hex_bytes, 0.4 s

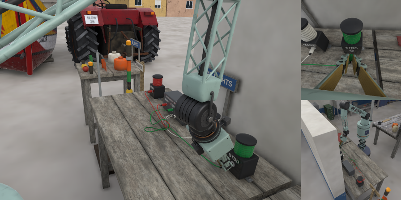R 291 532 610, 48 81 33, 39 14 -91, 14. Camera 599, 1 42 91, 100 -3 0

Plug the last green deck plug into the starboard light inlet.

8938028667E780A801FFF
